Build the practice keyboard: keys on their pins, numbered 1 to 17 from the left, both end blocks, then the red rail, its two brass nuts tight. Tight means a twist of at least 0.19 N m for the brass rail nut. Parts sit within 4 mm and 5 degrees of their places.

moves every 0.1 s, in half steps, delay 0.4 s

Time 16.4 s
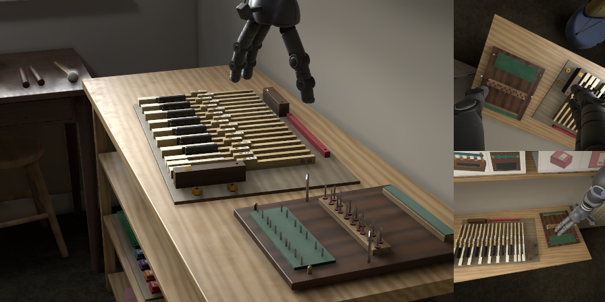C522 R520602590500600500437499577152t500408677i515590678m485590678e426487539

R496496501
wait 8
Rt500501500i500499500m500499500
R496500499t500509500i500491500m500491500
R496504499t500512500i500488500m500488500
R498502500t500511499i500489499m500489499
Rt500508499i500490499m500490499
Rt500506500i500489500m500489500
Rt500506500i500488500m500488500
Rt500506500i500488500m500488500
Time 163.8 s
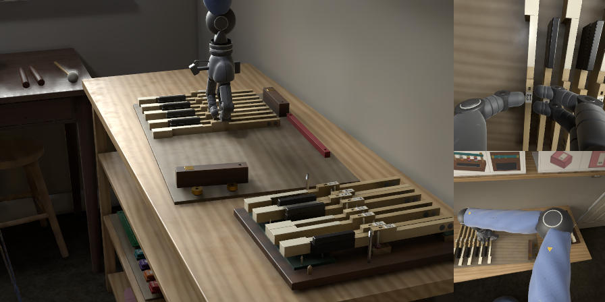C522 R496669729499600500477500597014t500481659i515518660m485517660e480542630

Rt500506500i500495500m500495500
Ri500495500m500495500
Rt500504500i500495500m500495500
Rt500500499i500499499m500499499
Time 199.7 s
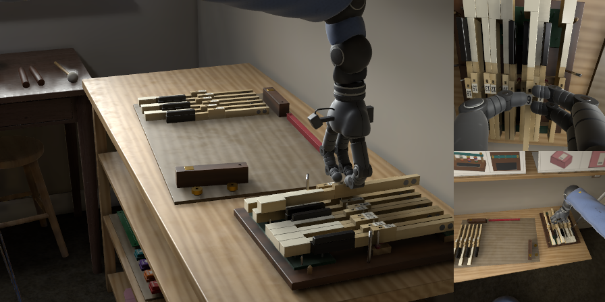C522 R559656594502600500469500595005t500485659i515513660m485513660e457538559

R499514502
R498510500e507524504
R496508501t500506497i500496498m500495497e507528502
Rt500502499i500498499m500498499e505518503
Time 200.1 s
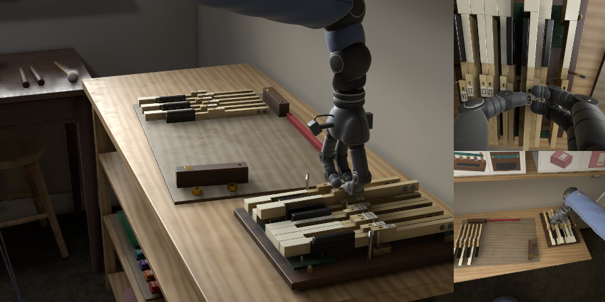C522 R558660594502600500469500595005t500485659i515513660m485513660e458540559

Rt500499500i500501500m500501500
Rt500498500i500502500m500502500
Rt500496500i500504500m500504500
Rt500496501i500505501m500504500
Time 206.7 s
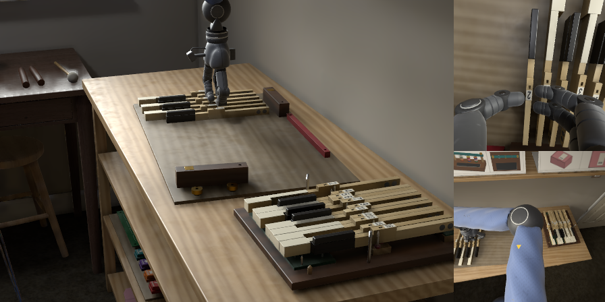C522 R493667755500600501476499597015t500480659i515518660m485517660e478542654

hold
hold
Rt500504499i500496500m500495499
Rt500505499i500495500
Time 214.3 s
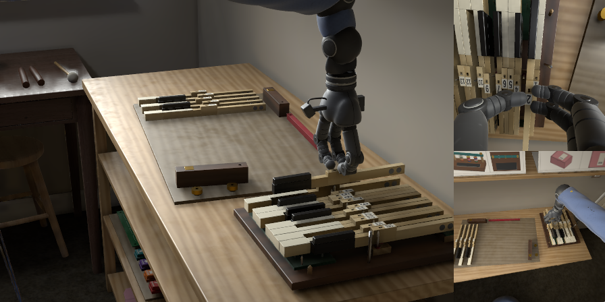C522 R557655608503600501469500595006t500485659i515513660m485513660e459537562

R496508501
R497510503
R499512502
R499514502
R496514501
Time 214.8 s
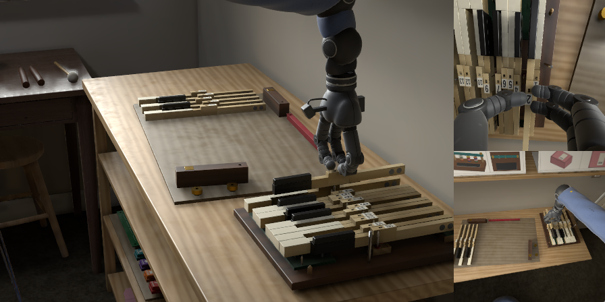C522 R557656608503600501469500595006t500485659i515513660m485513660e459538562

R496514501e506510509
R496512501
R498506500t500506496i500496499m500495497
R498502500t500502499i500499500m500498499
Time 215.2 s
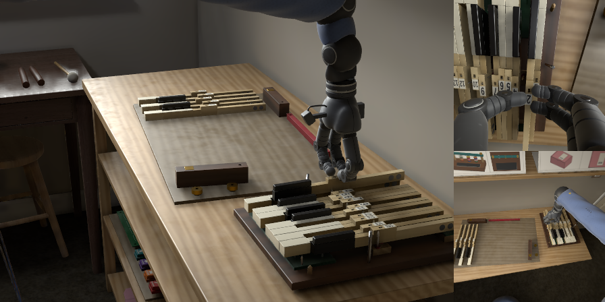C522 R557659608503600501469500595006t500485659i515513660m485513660e460540563

Rt500499500i500501500m500501500
R496496501t500498500i500502500m500502500
Rt500496500i500504500m500504500
Ri500504500m500505500
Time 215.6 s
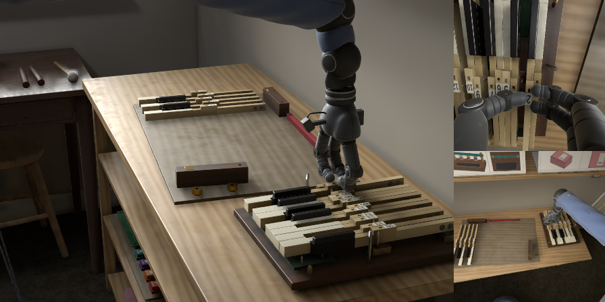C522 R557663608503600501469500595006t500484659i515513660m485513660e460540563

Rm500503500
hold
hold
hold
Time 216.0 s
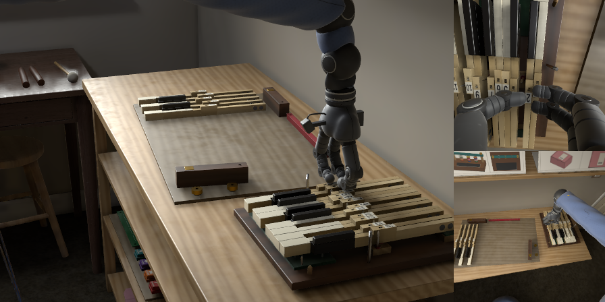C522 R557663608503600501469500595010t500482659i515515661m485515660e460541563

R495484505
R492474510
R483478531
R473488556
R462494586e515498525
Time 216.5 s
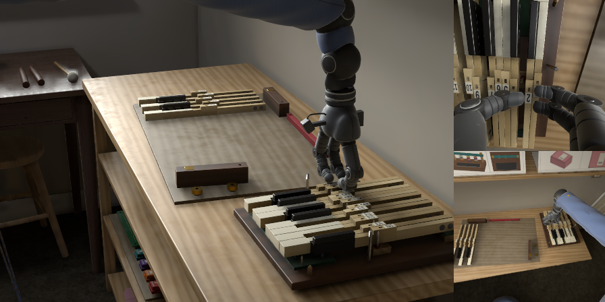C522 R557663608503600501469500595014t500481659i515517661m485517660e460541563

R452498610e519496534
R445500622500502502500e523502542
R443502624e524504543
R445502622500502502500e525504549
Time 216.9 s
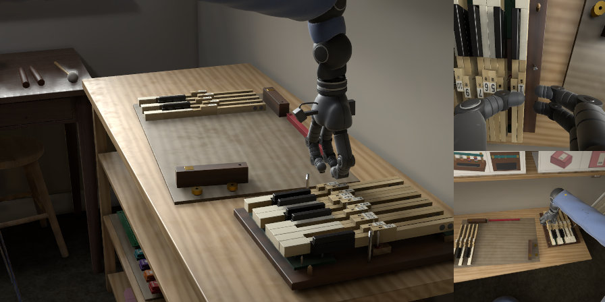C522 R552660621504600501469500595015t500480659i515517661m485517660e461538564

R445502622500502502500e527504555
R443500622500502502500e528508561
R443498622500502502500e527506563
R445500622502502501500e526504568
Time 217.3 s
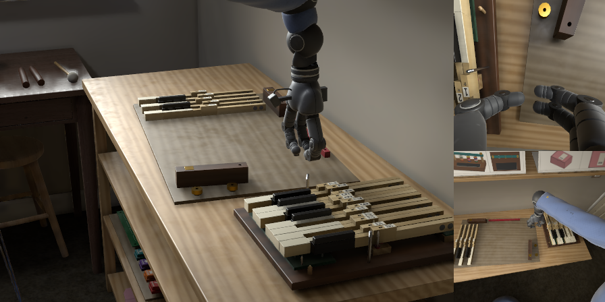C522 R541660644503600501470500595015t500480659i515517661m485517660e464538571

R445502624502502501500e528508575
R443502624500504502500e527510580
R443500624e524508587
R443500622500502502500e522514587
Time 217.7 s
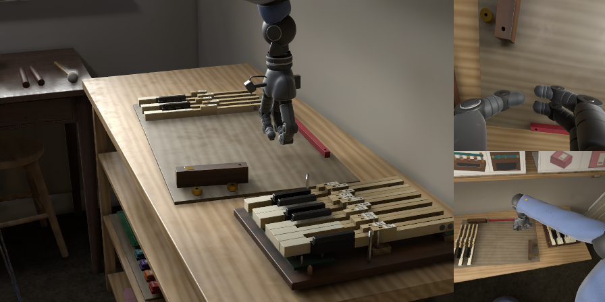C522 R529661671502600500472500596015t500480659i515517661m485517660e470537584

R443500624e520514592
R445502622502502501500e516514593
R445502622500502502500e512514596
R443500622500502502500e509512605
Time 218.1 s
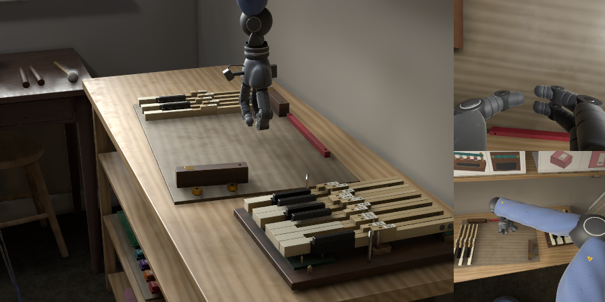C522 R517662698501600500474500597015t500480659i515517661m485517660e475538602

R443500624e504514604
R446500619502502500500e500516603
R445500615e495514602
R451500599e491504593
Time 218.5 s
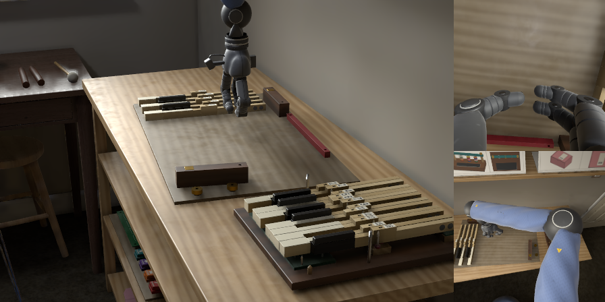C522 R505663725500600500475500597015t500480659i515517661m485517660e479540624

R462502578e486484580
R473504556e487484561
R484504535e494504534
R490506517
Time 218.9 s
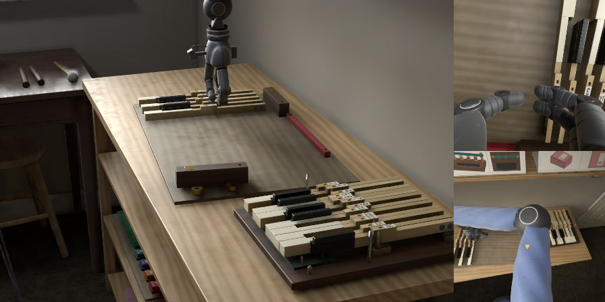C522 R493664751499600500477500597015t500480659i515517661m485517660e479541648

R496506507
hold
hold
R496498501
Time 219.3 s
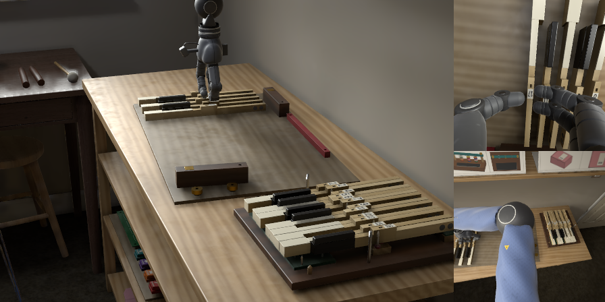C522 R488665762500600500477500597015t500480659i515517661m485517660e476539661

hold
hold
hold
R500498500
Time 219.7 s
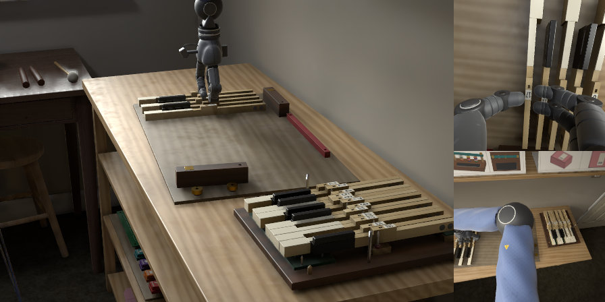C522 R488666763499600501476499597015t500480659i515517661m485517660e476540662

hold
hold
R498498500
hold
hold
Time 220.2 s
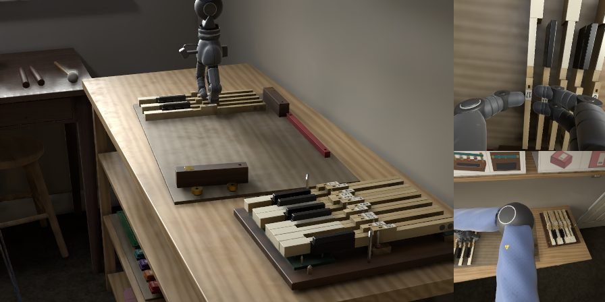C522 R488666762499600501476499597015t500480659i515517661m485517660e476540662

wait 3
R496502501
R496506501
R496512501
R496516501
R498514500
R498508500
hold
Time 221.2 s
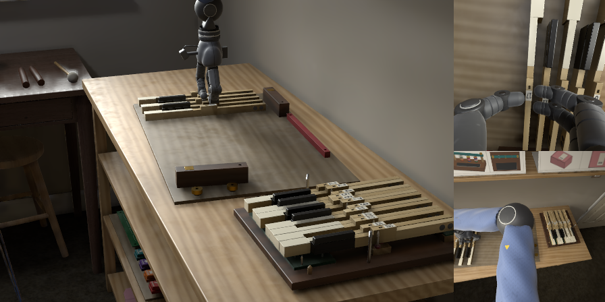C522 R488667762499600501476499597015t500480659i515517661m485517660e476541662

hold
Rt500506500i500496500m500496500
Ri500495500m500495500
Rt500506500i500495500m500495500
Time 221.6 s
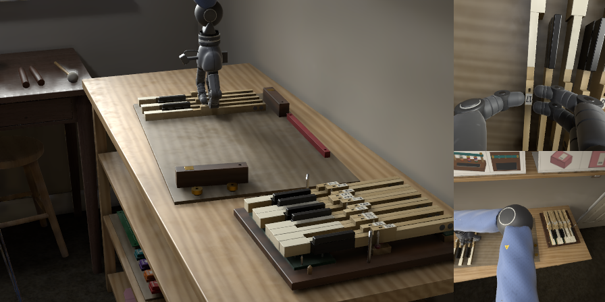C522 R488670762499600501476499597014t500480659i515517660m485517660e477543662

Rt500500499i500495500m500495500
Rt500501498i500498499m500498499
Rt500503497i500498498m500498498
hold
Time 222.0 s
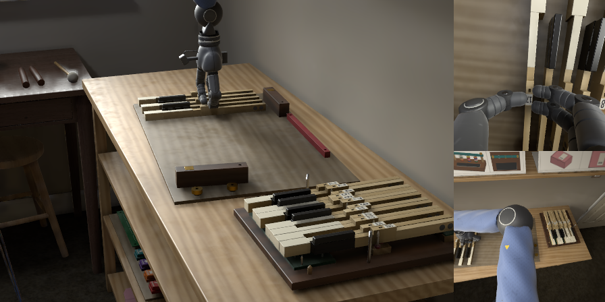C522 R488671762499600501476499597006t500485659i515514660m485514660e477543662

Rt500505497i500497498m500497498
Rt500506497
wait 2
R498486500t500507497i500495498m500495498
R498472499
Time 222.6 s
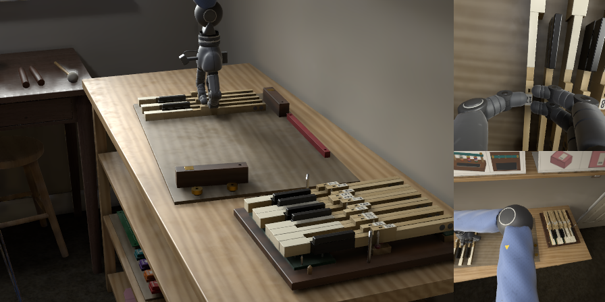C522 R488671762499600501476499597006t500484659i515513660m485513660e477543662

R500450492
R504434483t500508495i500493496m500493496e497462480
R511440464e498460468
R520460443
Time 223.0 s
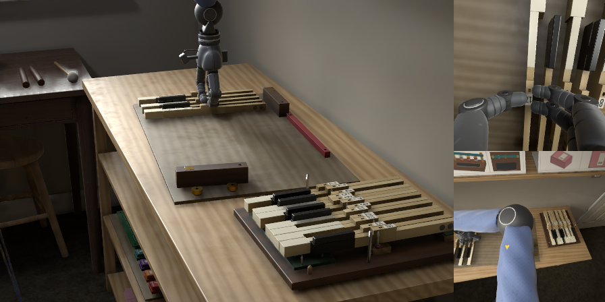C522 R488669762499600501476499597006t500485659i515513660m485513661e477542662

R530478418
R540488397e508494409
R542492384498498500500e504492402
R542492384e500492403
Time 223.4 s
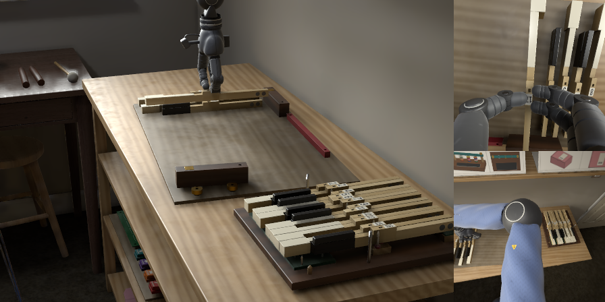C522 R490657756500600501476499597006t500485659i515513660m485513661e476534656

R542490384e496492404
R542490384e492494405
R544492381498498500500e489500402
R545492379e486500405
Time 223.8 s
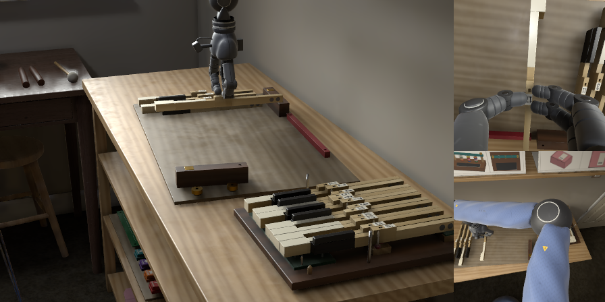C522 R499655733500600501475499597006t500485659i515513660m485513661e477531636

R544490381500498500500e483500411
R542490382498498499500e480500414
R542490384498498499500e478500421
R544490381e476502424
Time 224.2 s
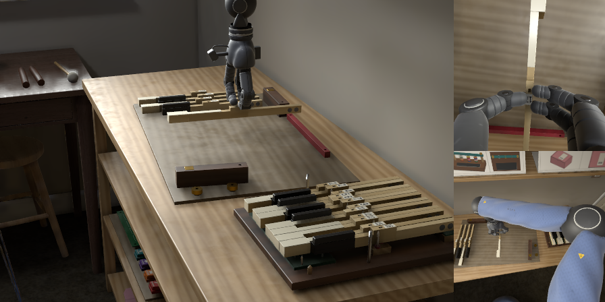C522 R510654706499600501474499597006t500485660i515513660m485513661e475529613

R542490382500498500500e475502426
R542490382e474502430
R542490384498498499500e476506440
R544490381e478510446
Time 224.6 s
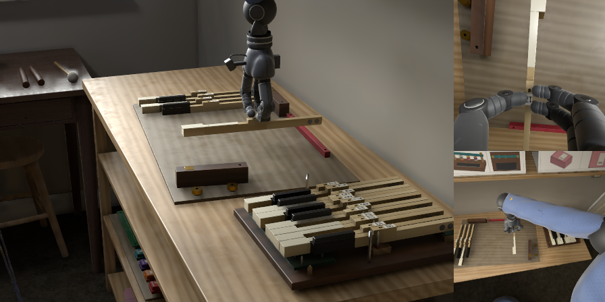C522 R520653679499600501473499596006t500485660i515513660m485513661e470528592

R544490383498498499500e476508448
R544490381e478506454
R542490382e479506460
R540490384500498498500e483508465
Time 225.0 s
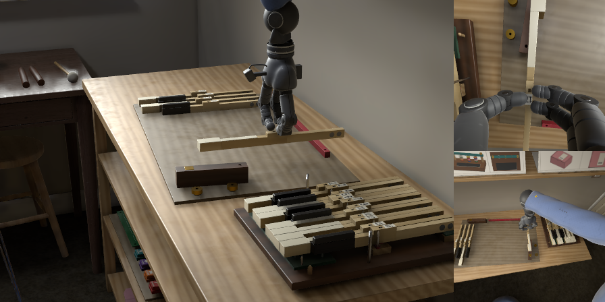C522 R530651653499600501471499596006t500485660i515513660m485513661e464528576

R542492382e486510471
R542496382498498499500e491512480
R542498384e497518486
R542498384498498499500e500516492
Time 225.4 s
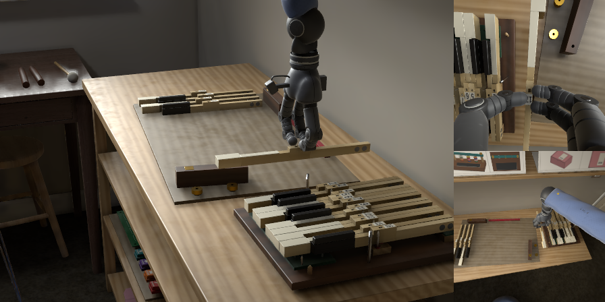C522 R540650626499600501470499596006t500485660i515513660m485513661e458529564

R542500382e504530493
R542502384e507540496
R541502386e515532511
R539500393e520524522
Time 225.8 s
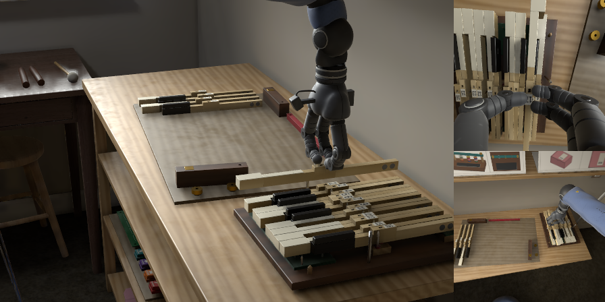C522 R551650600499600501469499595006t500485660i515513660m485513661e455531558

R532498409
R525498429
R517502452
R511506470
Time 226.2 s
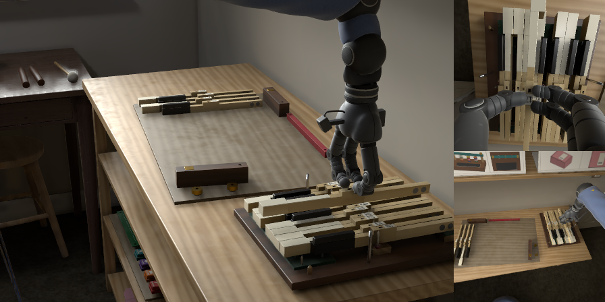C522 R562652570499600501468499595006t500485660i515513660m485513661e456537557

R504506484i500494497
R500502494
hold
hold
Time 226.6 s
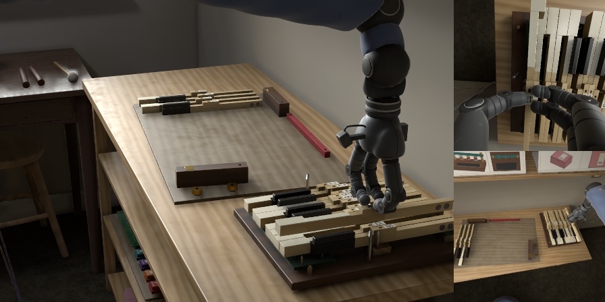C522 R566653558500600501468499595006t500485660i515513660m485513661e458540559

hold
hold
R496496501
hold
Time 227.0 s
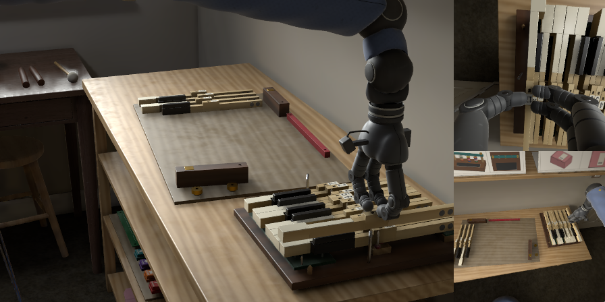C522 R567654557500600500468500595006t500485660i515513660m485513661e459541560

R494496501
R492494502
hold
hold
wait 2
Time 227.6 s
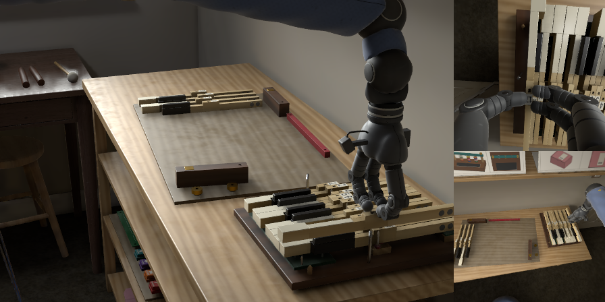C522 R567654557500600500468500595006t500485660i515513660m485513661e458541560

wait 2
R499498504500500498500
R503500505497500497500
R507500504497500495500e511522510
R510500506496500493500e507522504
R507502504497500495500e511518512
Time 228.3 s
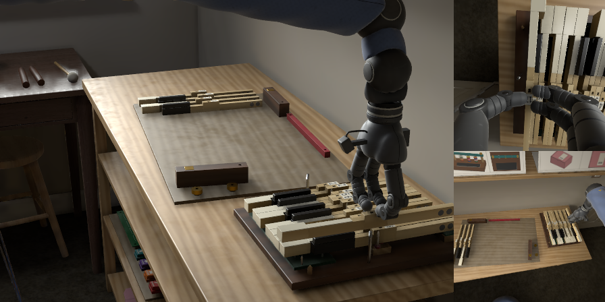C522 R567654557500600500468500595006t500485660i515513660m485513661e458541559

R503498505e515516519
R501496504
hold
R498494500
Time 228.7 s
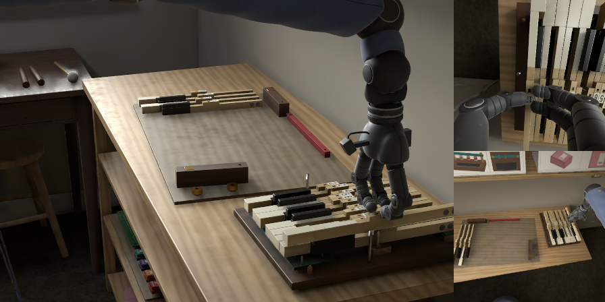C522 R569655557504600498469504595006t500485660i515513660m485513661e458542559

hold
R497498503
R496502501
R496506501
R496510501
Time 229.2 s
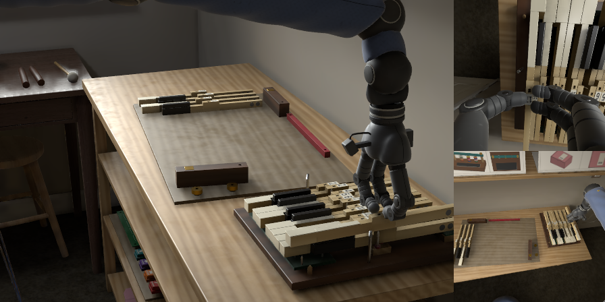C522 R570655558504600497468504595006t500485660i515513660m485513661e459543560

R496514501
R496514501
R496514501
R496514501
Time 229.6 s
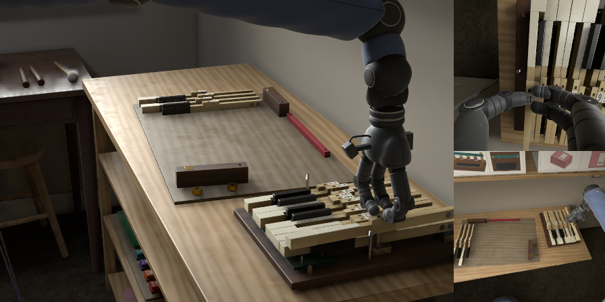C522 R571657558504600497468504595006t500485660i515513660m485513661e459544560

R496510501
R497506503t500507495i500496498m500494497
Rt500502499i500498500m500498499
R496498501t500499500i500501500m500501500
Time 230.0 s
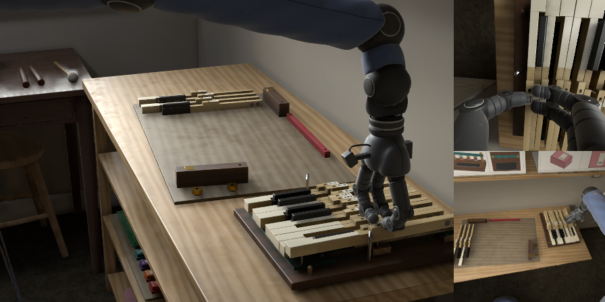C522 R570661558504600497468504595006t500485660i515513660m485513661e459546560

Rt500498500i500502500m500502500
Rt500496500i500504500m500504500
Rt500496500i500505500m500504500
Rt500497500m500503500
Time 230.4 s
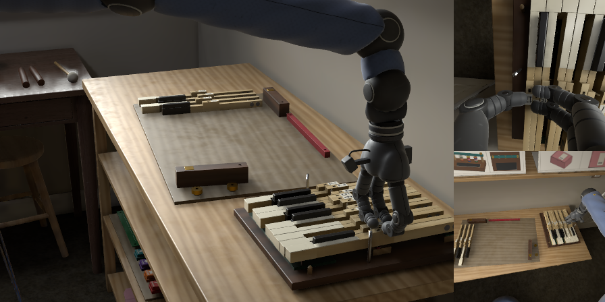C522 R571663558504600497468504595006t500485660i515513661m485513661e460547560

hold
hold
hold
R495484505
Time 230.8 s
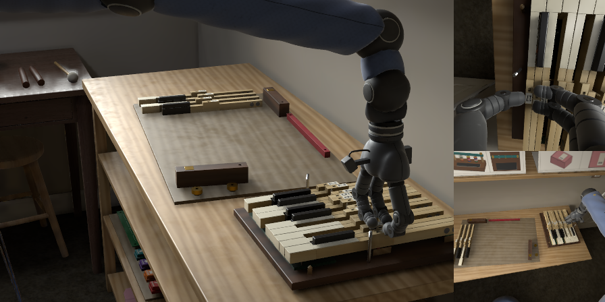C522 R571663558504600497468504595014t500481660i515517660m485517661e459547560

R493472512
R484474535
R474482560t500500499i500499500
R463488590
R455490613t500501499e500488502
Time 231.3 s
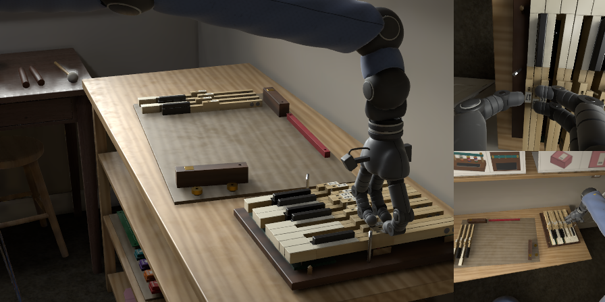C522 R570661559504600497468504595016t500480660i515518660m485518661e459546559

R453490622500500502500e504490509
R451490624e508492514
R450492626502502501500
R452490626
